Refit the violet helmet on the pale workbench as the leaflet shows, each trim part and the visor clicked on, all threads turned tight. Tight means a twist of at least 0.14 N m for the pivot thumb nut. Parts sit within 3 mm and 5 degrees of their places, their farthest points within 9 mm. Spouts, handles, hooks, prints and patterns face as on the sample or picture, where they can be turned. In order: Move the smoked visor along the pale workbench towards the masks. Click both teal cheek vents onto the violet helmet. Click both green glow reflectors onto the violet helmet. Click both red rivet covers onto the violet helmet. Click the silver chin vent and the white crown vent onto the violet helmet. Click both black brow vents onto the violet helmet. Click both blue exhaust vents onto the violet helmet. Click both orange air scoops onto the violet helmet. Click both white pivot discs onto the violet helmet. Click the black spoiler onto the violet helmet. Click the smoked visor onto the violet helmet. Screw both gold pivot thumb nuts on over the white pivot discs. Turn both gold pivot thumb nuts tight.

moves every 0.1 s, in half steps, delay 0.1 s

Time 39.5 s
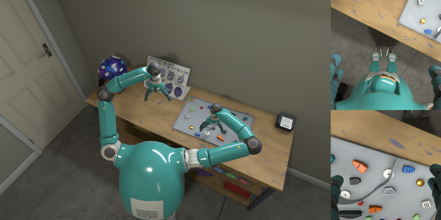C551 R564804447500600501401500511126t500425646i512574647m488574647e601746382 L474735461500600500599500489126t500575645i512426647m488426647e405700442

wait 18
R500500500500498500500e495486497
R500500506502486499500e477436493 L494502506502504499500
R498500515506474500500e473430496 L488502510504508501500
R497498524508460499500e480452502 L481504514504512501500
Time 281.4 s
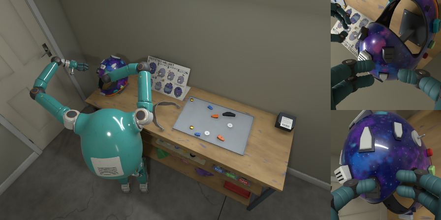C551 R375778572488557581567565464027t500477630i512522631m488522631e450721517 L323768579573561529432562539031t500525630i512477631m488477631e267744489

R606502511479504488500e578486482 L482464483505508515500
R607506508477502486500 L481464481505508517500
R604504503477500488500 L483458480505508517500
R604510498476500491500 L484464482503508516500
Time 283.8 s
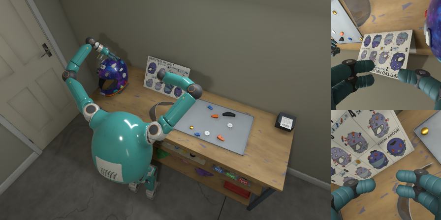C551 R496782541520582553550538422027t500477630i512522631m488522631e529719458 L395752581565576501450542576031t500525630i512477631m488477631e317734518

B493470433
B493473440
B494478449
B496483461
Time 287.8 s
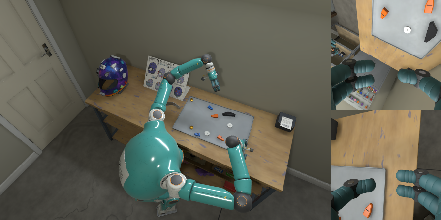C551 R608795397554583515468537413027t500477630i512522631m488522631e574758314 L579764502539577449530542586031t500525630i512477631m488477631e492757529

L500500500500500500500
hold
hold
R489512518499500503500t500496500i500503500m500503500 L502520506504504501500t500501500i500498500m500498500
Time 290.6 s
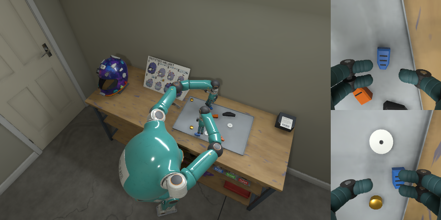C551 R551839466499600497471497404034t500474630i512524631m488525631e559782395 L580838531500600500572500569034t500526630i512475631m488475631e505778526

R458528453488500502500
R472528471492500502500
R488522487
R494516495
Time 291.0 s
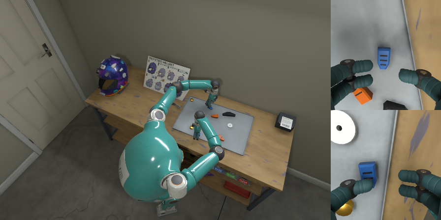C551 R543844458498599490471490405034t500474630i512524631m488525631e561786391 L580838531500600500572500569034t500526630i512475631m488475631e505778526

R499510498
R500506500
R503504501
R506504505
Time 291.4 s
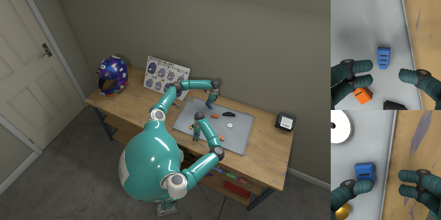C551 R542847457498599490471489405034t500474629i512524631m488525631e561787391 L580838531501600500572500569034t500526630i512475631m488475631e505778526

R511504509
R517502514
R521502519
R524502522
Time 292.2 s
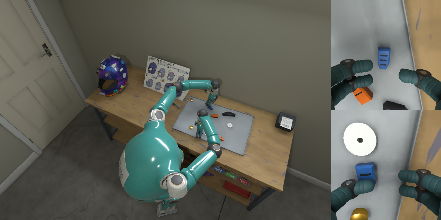C551 R549847463498599489471489405033t500475629i512524631m488525631e558786395 L580838531500600500572500569034t500526630i512475631m488475631e505778526

R506484506
R505474509504500499500t500499500
R508466512508500498500t500501499
R512468517510500497500
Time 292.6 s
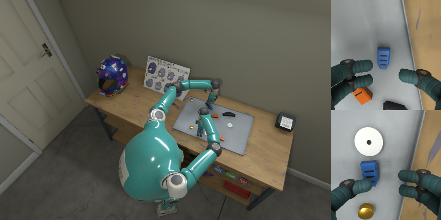C551 R551843465498600491471491405035t500473630i512524631m488525631e558784396 L580838531500600500572500569034t500526630i512475631m488475631e505778526

R513474521511500496500
R512484519511500496500
R511490513510500497500
hold
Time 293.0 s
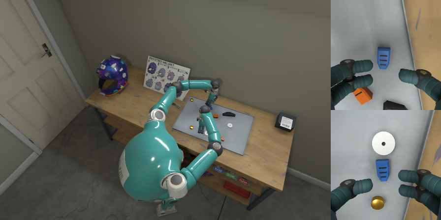C551 R553838469501600499471499404034t500474629i512524631m488525631e558781395 L580838531500600500572500569034t500526630i512475631m488475631e505778526

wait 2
R500500500
hold
R499500503
R499502503
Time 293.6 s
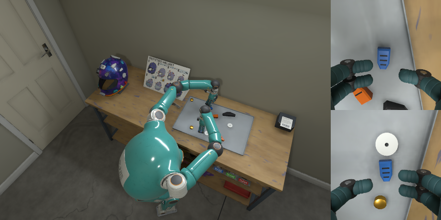C551 R554837470501600501471501404034t500474629i512524631m488525631e559780395 L580838531500600500572500569034t500526630i512475631m488475631e505778526

hold
hold
hold
R500512500 L496516499
R500526500 L493532498
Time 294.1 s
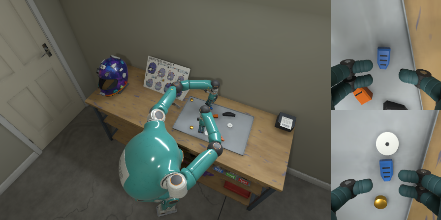C551 R554838470501600500471501404034t500474629i512524631m488525631e558781395 L580838531500600500572500569034t500526630i512475631m488475631e505778526

R499536498 L493540498
R499538498 L495540497
R500534500 L497534499500502500500
R500528500 L498528501
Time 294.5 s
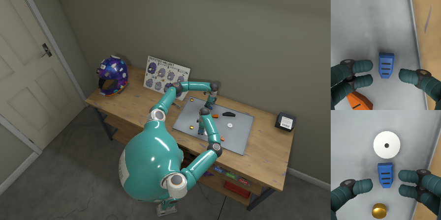C551 R554844470501600500471501404034t500474629i512524631m488525631e558784395 L578846530500600500572500569034t500526630i512475631m488475631e504781526

R500520500 L500520500
R500514500 L502514499
R500510500 L500508500
R500506500 L500506500
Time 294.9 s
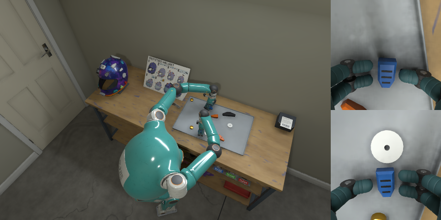C551 R554849470501600500471501404034t500474629i512524631m488525631e558787395 L578851530500600500573500569034t500526630i512475631m488475631e504783526

hold
hold
hold
Rt500505500i500494499m500495500 Lt500495500i500505500m500505500
hold
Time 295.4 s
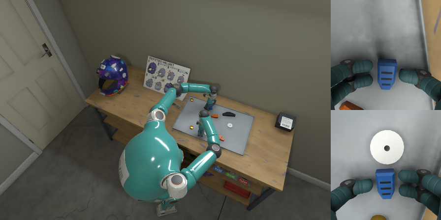C551 R554850470501600500471501404034t500474629i512524631m488525631e558787395 L578851530500600500573500569034t500526630i512475631m488475631e504784526

Rm500495500 Lt500495500i500505500m500505500
Rt500503500i500495500m500495500 Lt500497500i500505500m500505500
Ri500495500m500495500 Li500505500m500505500
Rt500503500i500495500m500495500 Lt500498500i500505500m500505500
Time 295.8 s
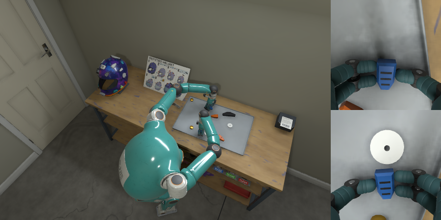C551 R554850470501600500471501404023t500479630i512518631m488519631e558787395 L578851530500600500573500569022t500521630i512481631m488481631e504784526

Rt500499500i500500499m500499500 Lt500500499i500502499m500502499
Rt500504497i500497498m500496498 Lt500494496i500505497m500505497
Rt500510494i500492496m500493496 Lt500489493i500509495m500509495
Rt500514492i500489495m500490494 Lt500487492i500510494m500510494
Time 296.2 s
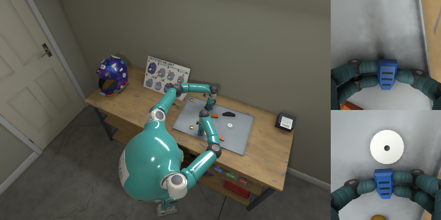C551 R554850470501600500471501404021t500479629i512517630m488517631e558787395 L578851530500600500573500569020t500520629i512483630m488483630e504784526

Lt500487494i500512495m500511495
Rt500513494i500488495m500489495 Lm500511495
hold
Li500511495
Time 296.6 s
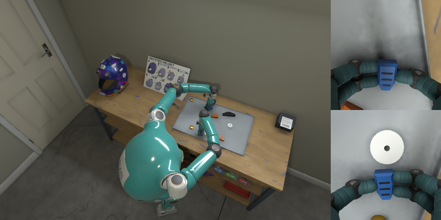C551 R554850470502600500471501404019t500480629i512516630m488516630e558787395 L578851530500600500573500569018t500519629i512484630m488484630e504784526

Rt500513493
R501492497 L499492492494502500500
R506478492 L500476479483504499500
R518464478 L499454463472510496500
R531456459 L498434446465518496500
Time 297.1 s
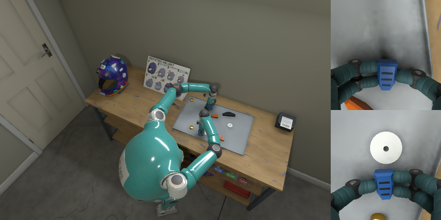C551 R554848469502600500471501404018t500480629i512516630m488516630e559786394 L578849528501600494574503568018t500519629i512484630m488484630e503783526

R543454444 L496420434464526492500
R548458434 L495412430467532489500
R550464432 L492408429470536486500
R554468431 L492406429474538485500
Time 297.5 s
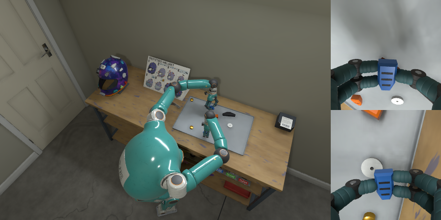C551 R563838458502600501471501404018t500480629i512516630m488516630e568781383 L578832514503595469585514551018t500519629i512484630m488484630e501779527

R553470429 L493406431478538482500
R553472429 L492408429477540480500e500476500
R553474429 L492408429478540478500
R553474429 L491406432480538477500
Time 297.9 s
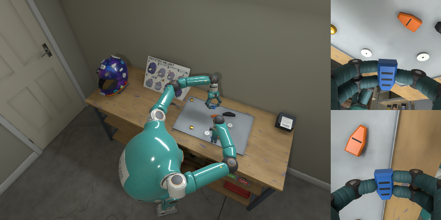C551 R573832444501600501471501404018t500480629i512516630m488516630e576778367 L576814500504589454596509525018t500519629i512484630m488484630e500774528

R553476429 L491406432481538474500
R555476428 L490406430483538472500
R555478428 L490406430484538469500
R555478428 L491406432483538467500
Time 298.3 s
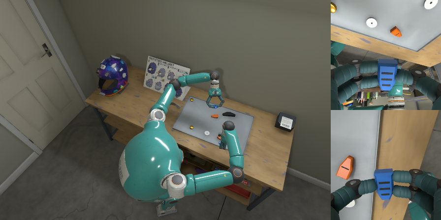C551 R584827428501600501471501404018t500480629i512516630m488516630e579776352 L574793484504580440600492496018t500519629i512484630m488484630e502771527

R555478428 L491406432483536467500
R555480428 L491406432485534467500
R552482431 L492410433487534466500
R547484437 L491418438488530468500
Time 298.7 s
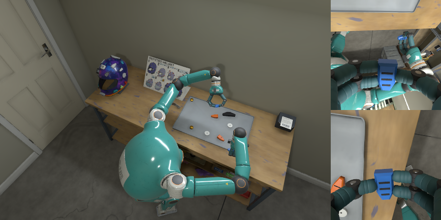C551 R597822412501600501471501404018t500480629i512516630m488516630e580773338 L572772469505572430590466471018t500519629i512484630m488484630e508768524

R540486447 L493432450489524472500
R530490461 L495450464493518479500
R518494478 L497470478496512487500
R507498489 L499486492
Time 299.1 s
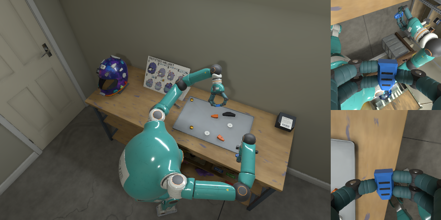C551 R607818398501600501471501404018t500480629i512516630m488516630e580771329 L570754455505565424570444457018t500519629i512484630m488484630e514765519

R501500497 L499498498
hold
hold
hold
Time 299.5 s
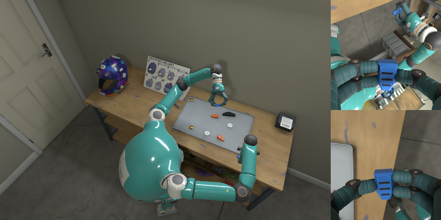C551 R608818397501600500471501404018t500480629i512516630m488516630e579771328 L570752454505564423568441456018t500519629i512484630m488484630e515764519

R501498502 L500498500
R501484502e496492501 L498484501499500498500e497488499
R500462500501500497500e490474501 L496464499e494468494
R500444500e484452501 L493448498501500497500e491450490
R498440501501500497500e480444504 L493442498501500497500e491444486
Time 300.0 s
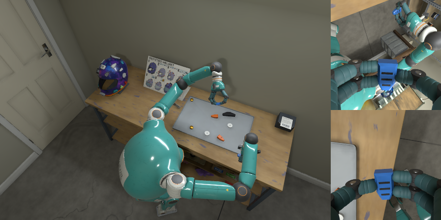C551 R608813397502600501471501404018t500480629i512516630m488516630e579769329 L570748454505563423567441456018t500519629i512484630m488484630e514761518

R498446501e479446507 L497446499e491446484
R500458500i500488493e478448509 L503456501e488448483
R500480500499500503500e474458510 L507476502e486460483
R501500502499500504500e475474514 L509498503499500504500e487474485
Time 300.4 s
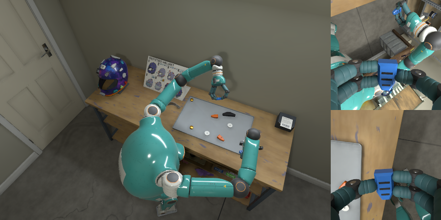C551 R608800397503600501471502404018t500480629i512515630m488516630e574756330 L569735454506564423567440456018t500519629i512484630m488484630e512749515

R500514500 L509512503
hold
hold
L497490499
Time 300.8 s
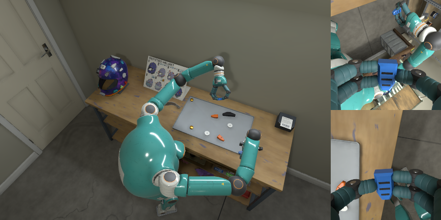C551 R608803397501600501471501404018t500480629i512515630m488516630e571754332 L571737454504564423568442456018t500519629i512484630m488484630e511746513

hold
B499501501
Li500512494 B497504503
B494508507
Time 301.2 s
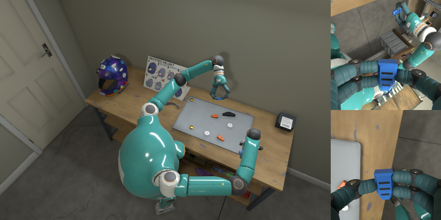C551 R607802397501600501471501404018t500480629i512515630m488516630e571753332 L570736455505564423568441456018t500519629i512484630m488484630e510746513

B491513511
R497496503 B488517514
B485521517
B483525521
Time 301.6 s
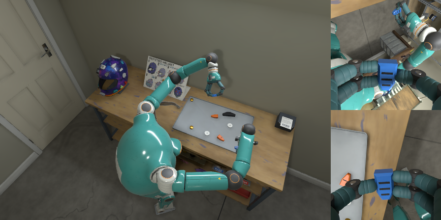C551 R603802405501600501474501404018t500480629i512515630m488516630e568753339 L563736461507564423569441458018t500519629i512484630m488484630e502746518

B481528523
B478530525
B476532527
B475534529
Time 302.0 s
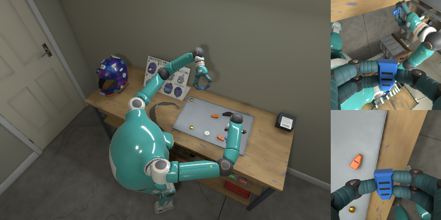C551 R588802427501600501481501402018t500480629i512515630m488516630e560753356 L545736480513564424572441464018t500519629i512484630m488484630e482746529

B474535530
B474536531
B473537532
B473537531
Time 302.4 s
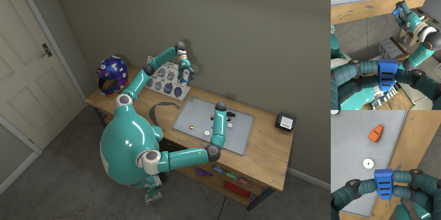C551 R569802450501600501491501400018t500480629i512515630m488516630e547753376 L520736498520564426575441471018t500519629i512484630m488484630e454746542

B474535530
B475534529
B476533528
B478531526
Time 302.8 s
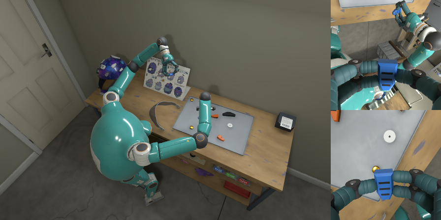C551 R547802471501600501500501400018t500480629i512515630m488516630e533753396 L495736515527564428578441478018t500519629i512484630m488484630e424746552

B480528523
B482525521
B485521518
B488517515
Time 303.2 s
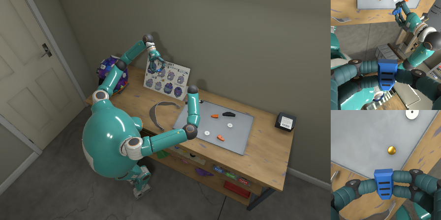C551 R530802486501600501507501400018t500480629i512515630m488516630e520753410 L474736526532564430579441483018t500519629i512484630m488484630e400746558

B490514512
B493510508
B497505504
B499502502
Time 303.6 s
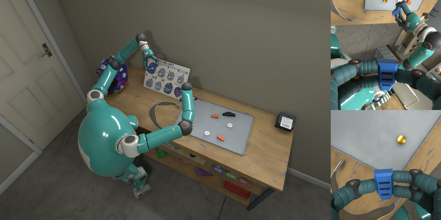C551 R522802492501600501510501400018t500480629i512515630m488516630e514753417 L465736530534564431579441486018t500519629i512484630m488484630e388746561

B499503502
B499506505
B498511508
B497515510
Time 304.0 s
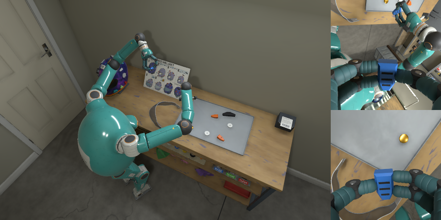C551 R520802494501600501511501401018t500480629i512515630m488516630e512753419 L463736532535564431580441486018t500519629i512484630m488484630e386746562

B496519512
B495522514
B494524517
B494527519
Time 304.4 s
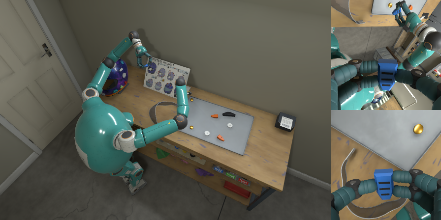C551 R510802505501600501515501401018t500480629i512515630m488516630e506753429 L452736540538564433580441490018t500519629i512484630m488484630e375746566

B493530520
B493532522
B492534524
B492535524
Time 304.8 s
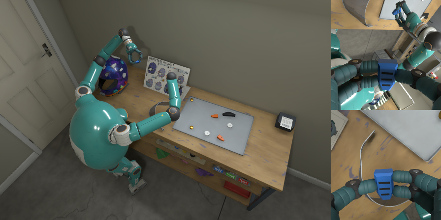C551 R495802521501600501521501402018t500480629i512515630m488516630e496753444 L434736553542564435581441495018t500519629i512484630m488484630e356746573

B492536525
B492537526
B491538526
B491538526
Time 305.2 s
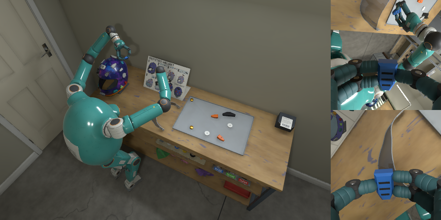C551 R474802539501600501529501404018t500480629i512515630m488516630e482753462 L411736566547564439581441501018t500519629i512484630m488484630e332746580

B491538526
B492537525
B492536524
B492534523
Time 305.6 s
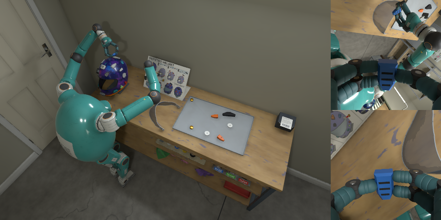C551 R452802556501600501536501407018t500480629i512515630m488516630e466753480 L387736577552564443580441507018t500519629i512484630m488484630e307746585

B493532523
B493530521
B494528519
B495525517
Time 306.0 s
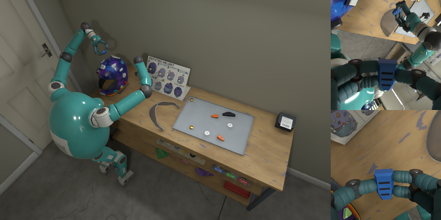C551 R434802567501600501542501409018t500480629i512515630m488516630e451753494 L368736585555564446580441512018t500519629i512484630m488484630e285746588

B495521515
B496518513
B497515510
B498512507
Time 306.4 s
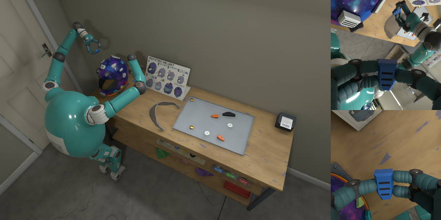C551 R419802576501600502546501411018t500480629i512515630m488516630e440753503 L352736590558564449579441516018t500519629i512484630m488484630e270746589

B498508505
hold
Li500512493m500510496
hold
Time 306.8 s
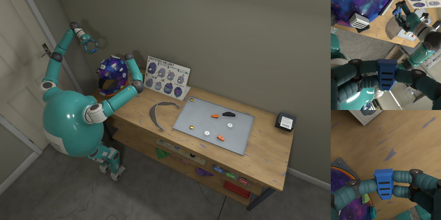C551 R415802578501600502548501412018t500480629i512515630m488516630e436753506 L348736591558564450579441517018t500519629i512484630m488484630e264746590

hold
hold
hold
hold
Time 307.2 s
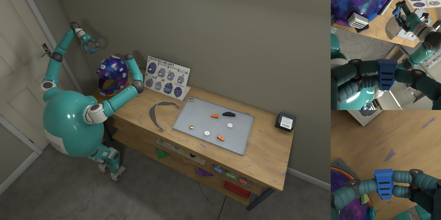C551 R415802578500600502547501412018t500480629i512515630m488516630e436753506 L348736591558564450579441517018t500519629i512484630m488484630e265746590

hold
R499494503507490508500 L497518518502506493500
R495488506512478519500 L492538536505512484500
R491482511522468529500 L486560555507516477500
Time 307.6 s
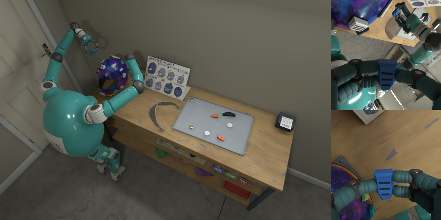C551 R415801578496600505552506415018t500480629i512515630m488516630e437754505 L348739594559562449577438514018t500519629i512484630m488484630e265747590

R484474516530462537500t500513494i500487492m500490496 L480572569511516469500
R477470520539462542500 L475586575517514467500
R470468524542466546500 L470590577519510469500
R464466526544472545500 L467592573522506470500
